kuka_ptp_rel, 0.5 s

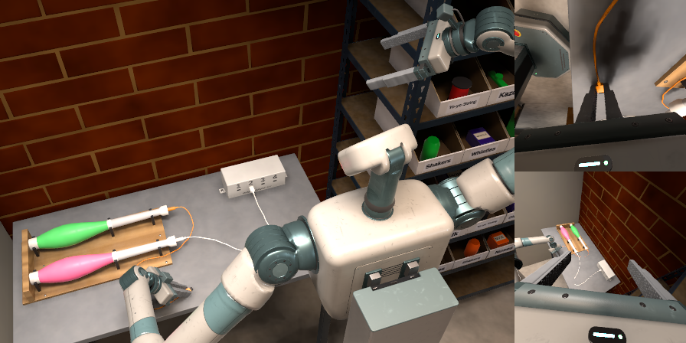R joints 14 132 55 122 -32 53 11, 316 -108 869, 58 58 -56, 77 -61 16, 128. L joints -17 46 7 95 81 -73 -79, 397 445 17, 19 -53 -82, 94 33 0, 16. Torso joints 924. Base. Camera -588 459 1600, 66 -19 -73, -30 -95 -2

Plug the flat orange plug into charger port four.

R: PTP_REL {A1 0.01, A2 -0.07, A3 -0.07, A4 0.19, A5 -0.08, A6 -0.12, A7 0.05}
L: PTP_REL {A1 1.44, A2 -3.27, A3 -0.08, A4 15.39, A5 -11.10, A6 0.57, A7 27.28}
L: GRIP(0.0)
SET_torso({t1 1.0})
